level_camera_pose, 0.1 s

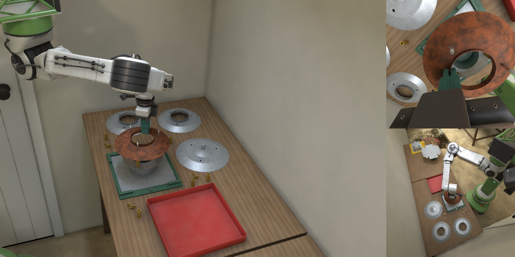R -131 879 1204, 0 100 0, -16 0 -99, 3. Base. Camera 1044, 4 58 81, 100 -6 0
R467720551500600500484500401003 B500500500

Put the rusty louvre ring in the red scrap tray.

R467712551500600500484500401000
